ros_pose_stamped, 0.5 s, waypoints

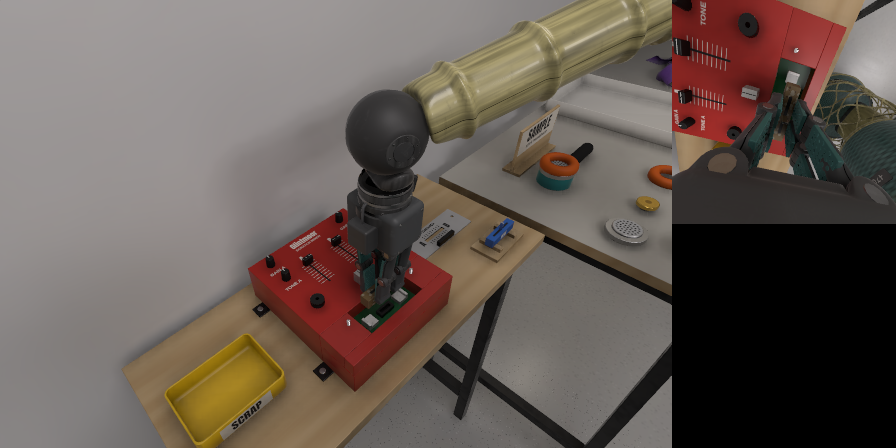R 513 -80 121, 0 0 -100, -98 -18 0, 15. Camera 208 162 564, 66 -37 -65, -54 -84 -6
pose: {position: {x: 0.5129, y: -0.0799, z: 0.1212}, orientation: {x: -0.768, y: 0.640, z: -0.001, w: 0.002}}
gripper: {position: 0.0152}

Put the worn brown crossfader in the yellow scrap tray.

pose: {position: {x: 0.5440, y: 0.1113, z: 0.1253}, orientation: {x: -0.768, y: 0.640, z: -0.002, w: 0.002}}
gripper: {position: 0.0076}
